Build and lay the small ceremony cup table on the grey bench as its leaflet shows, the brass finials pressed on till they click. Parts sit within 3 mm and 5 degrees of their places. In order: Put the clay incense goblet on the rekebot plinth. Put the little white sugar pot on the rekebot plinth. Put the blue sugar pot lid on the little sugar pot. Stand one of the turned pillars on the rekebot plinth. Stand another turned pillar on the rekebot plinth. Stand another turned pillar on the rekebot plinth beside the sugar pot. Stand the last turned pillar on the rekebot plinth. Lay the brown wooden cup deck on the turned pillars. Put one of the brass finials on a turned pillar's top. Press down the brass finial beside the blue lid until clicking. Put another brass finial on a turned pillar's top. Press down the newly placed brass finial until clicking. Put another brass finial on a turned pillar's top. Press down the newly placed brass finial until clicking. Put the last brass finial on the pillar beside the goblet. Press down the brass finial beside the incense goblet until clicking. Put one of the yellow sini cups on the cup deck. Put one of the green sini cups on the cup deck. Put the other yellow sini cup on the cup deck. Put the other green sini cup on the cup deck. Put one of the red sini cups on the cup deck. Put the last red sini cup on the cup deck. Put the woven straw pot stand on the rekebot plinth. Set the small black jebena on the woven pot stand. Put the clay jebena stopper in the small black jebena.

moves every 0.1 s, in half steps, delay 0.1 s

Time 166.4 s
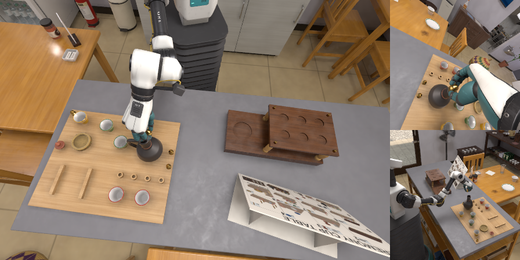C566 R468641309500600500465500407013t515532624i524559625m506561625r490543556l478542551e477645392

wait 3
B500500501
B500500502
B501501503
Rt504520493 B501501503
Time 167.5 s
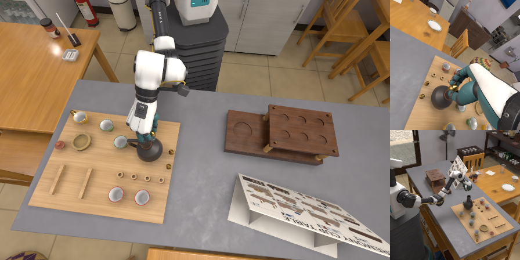C566 R472641308500600500466500406013t516532624i524559626m506561625r490543556l478542551e479645391

B501501506
B501501507
B501501507
B501502508
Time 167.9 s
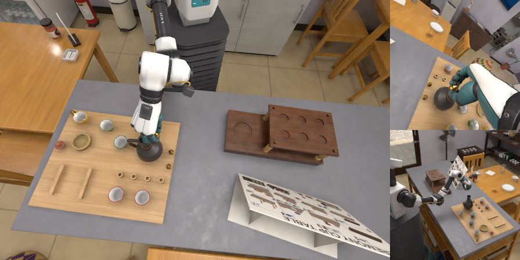C566 R476641307500600500468500405013t516532624i524559626m507561625r490543556l478542551e481645390

B501502508
B502502508
B502502508
B502502509
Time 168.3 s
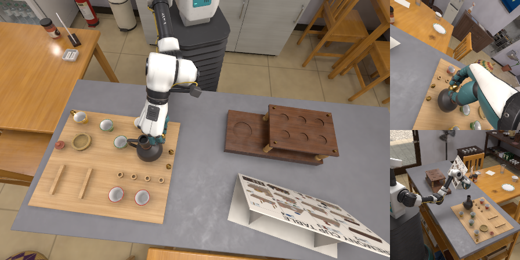C566 R482641306500600500471500404013t516532624i524559626m507561625r490543556l478542551e484645389

B501501509
B501501509
B501502509
B502502510
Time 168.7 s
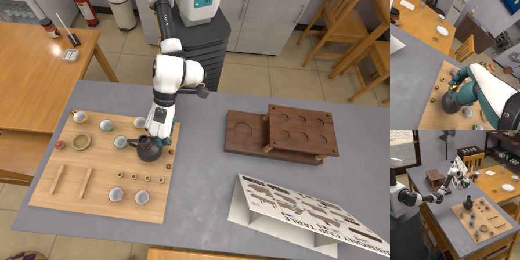C566 R486641305501600500473500404013t516532624i524559626m507561625r490543556l478542551e488645388

B502502510
B502502509
B502502509
B501502509
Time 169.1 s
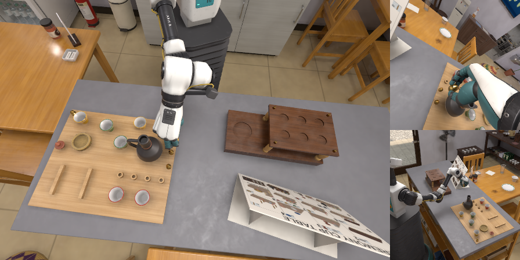C566 R492641304500600500476500403013t516532624i524559626m507561625r490543556l478542551e491645387

B501502508
B501501508
B502501508
B502502508
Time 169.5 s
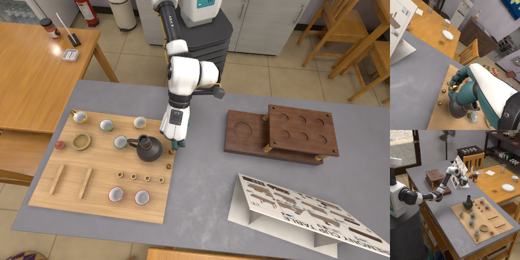C566 R497641303501600500478500402013t516532624i524559626m507561625r490543556l478542551e494645386

B501502507
B501501507
B501501506
B501501506
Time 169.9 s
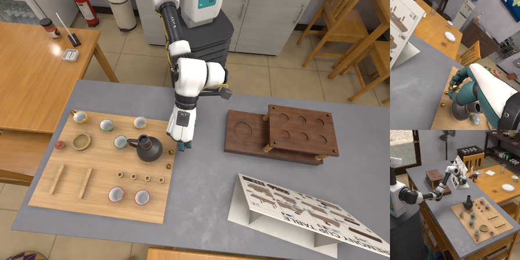C566 R502641302501600500480500402013t516532624i524559626m507561625r490543556l478542551e497645386

B501501505
B501501505
B501501504
B500501503
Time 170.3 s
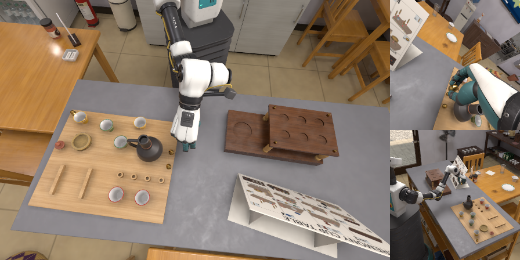C566 R505641302501600500481500402013t516532624i524559626m507561625r490543556l478542551e499645385

B500500502
B500500502
hold
hold
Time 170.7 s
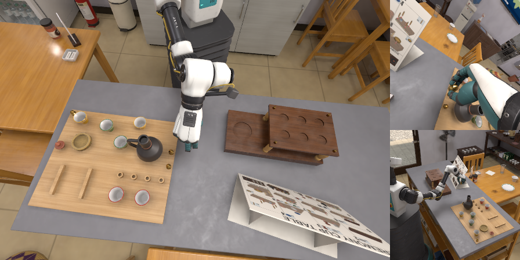C566 R506641302501600500482500402013t516532624i524559626m507561625r490543556l478542551e499645385

B501500501
B501501503
Rt502520493i497488496m499492497 B501501505
B501501507
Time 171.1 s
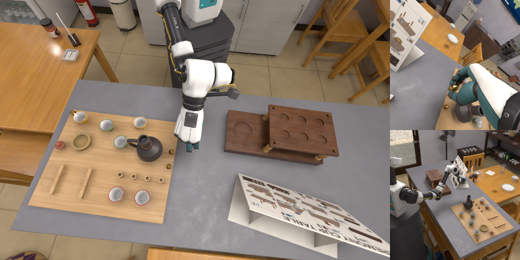C566 R508641302501600500483500401013t516532624i524560626m506561625r490543556l478542551e500645385

B502502509
B502503511
B502503513
B502503514
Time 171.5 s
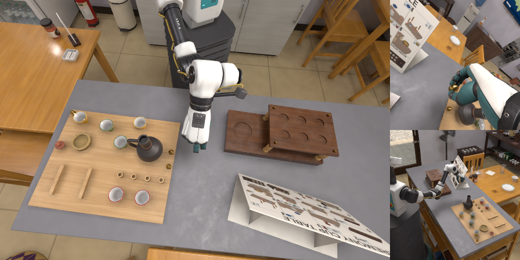C566 R514641301501600500486500401013t515532624i523560626m506561625r490543556l478542551e504645384

B503503515
B503503516
B503503518
B503503518
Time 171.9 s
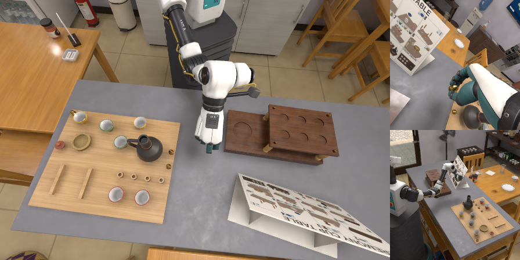C566 R525641301501600500491500400013t515532624i523560626m506561625r490543556l478542551e510645383

B503504518
B503504518
B503503518
B503503516
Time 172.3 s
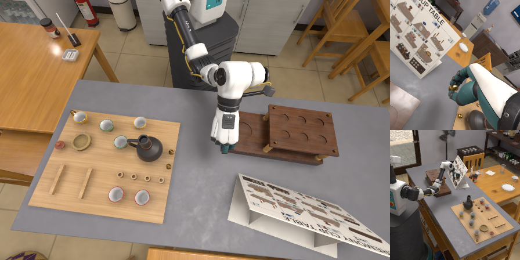C566 R537641301500600500496500400013t515532624i523560626m506561625r490543556l478542551e517645383

B503503515
B502503514
B502503514
B502503512
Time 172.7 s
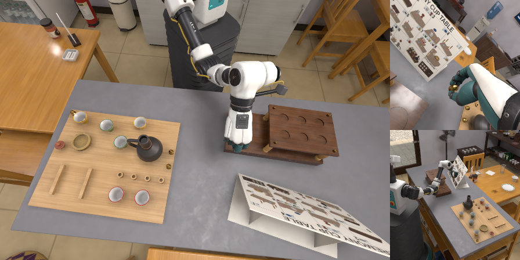C566 R544641302501600500500500400013t515532624i523560626m506561625r490543556l478542551e523645382

Rt501519493i498488495 B502502510
B501501507
B501501506
hold
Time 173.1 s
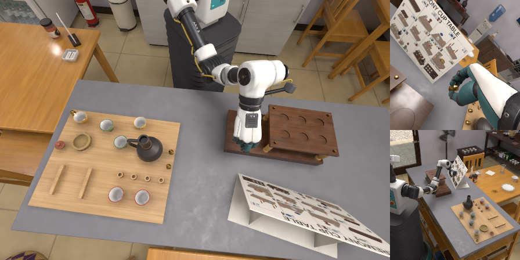C566 R549641302501600500502500400013t514532624i523559625m506561625r490543556l478542551e526645382

B501501503
B502502511
B505505528
B508509545
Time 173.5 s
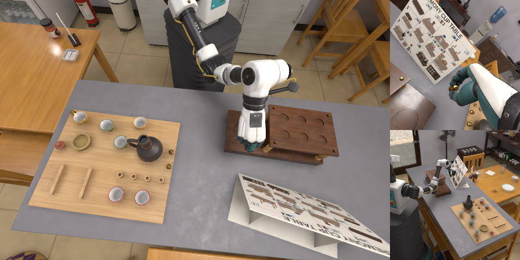C566 R557641304501600500506500400013t514532624i523559625m506561625r490543556l478542551e531645383

Rt504519493m500491496 B510512557
B511514565
B511514565
B509512558
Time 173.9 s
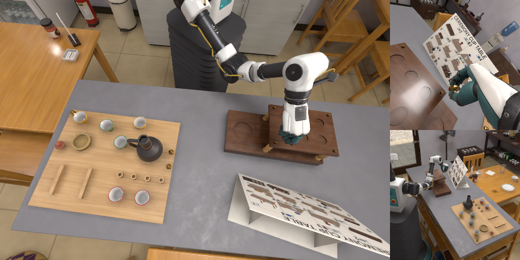C566 R595641312500600500524500403013t515532624i523559625m506561625r490543556l478542551e554644386

B507509546
R491494502500500500500 B505506530
hold
hold
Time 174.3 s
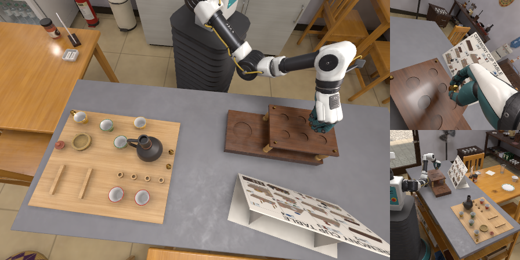C566 R613641320500600500533500406013t515532624i523559625m506561625r490543556l478542551e566645389

hold
R501496504
hold
hold
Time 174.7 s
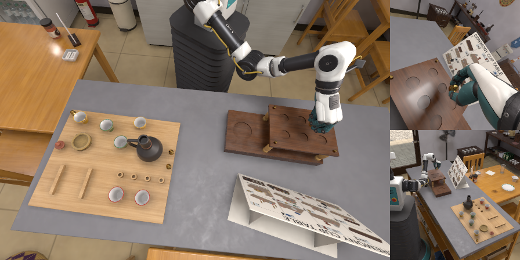C566 R612641320500600500533500405013t515532624i523559625m506561625r490543556l478542551e566644389

hold
hold
hold
R520496515500496500500
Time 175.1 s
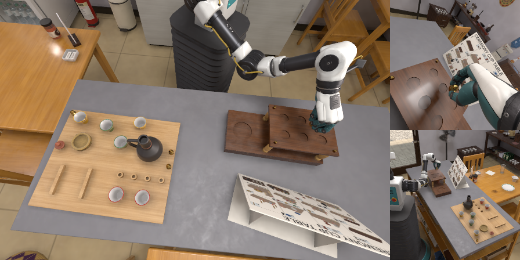C566 R612641320500600500533500405013t515532624i523559625m506561625r490543556l478542551e566644389

R544496529500490500500
R572498548500484500500
R586504556500480500500
R596516561500478500500
